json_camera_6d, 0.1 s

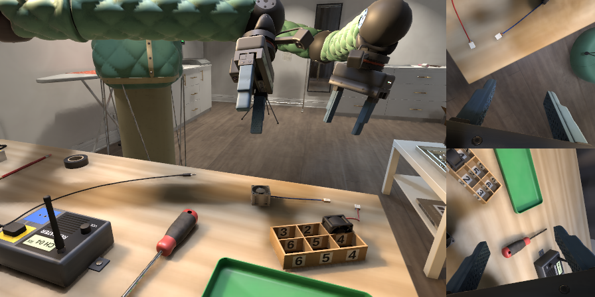R 47 -54 446, -13 95 -30, -32 -32 -89, 84. L 267 -57 590, -22 90 38, -54 -44 72, 63. Camera 1097, 0 -93 -36
{"right": {"position": [0.047, -0.054, 0.446], "rotation": [0.938, 0.022, -0.347, -0.322, -0.323, -0.890], "gripper": 0.084}, "left": {"position": [0.267, -0.057, 0.590], "rotation": [-0.813, 0.047, -0.581, -0.540, -0.436, 0.720], "gripper": 0.063}}

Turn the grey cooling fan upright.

{"right": {"position": [0.070, -0.041, 0.479], "rotation": [0.795, -0.167, -0.584, -0.597, -0.390, -0.701], "gripper": 0.084}, "left": {"position": [0.258, -0.032, 0.580], "rotation": [-0.887, -0.051, -0.459, -0.390, -0.449, 0.804], "gripper": 0.058}}
